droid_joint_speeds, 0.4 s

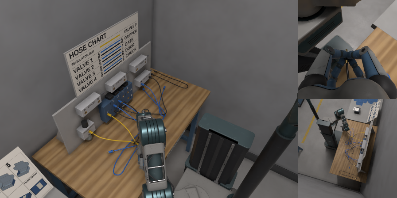R joints 48 89 27 111 3 83 -48, 20 -255 99, 47 45 -76, 9 -88 -46, 7, tips 0 -11 151, 8 0 150, 0 14 154, -19 0 156. Torso joints 576. Base. Camera 506 41 1146, -62 -39 -69, -54 84 1

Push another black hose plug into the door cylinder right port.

[1.12, -0.86, -0.25, 0.19, -2.42, 0.07, 2.58, 1.00, 0.000, 0.000, 0.000, 0.000, 0.000, 0.000, 0.000, 0.000, 0.000, 0.000, 0.000, 0.000, 0.000, 0.000, 0.000, 0.000]
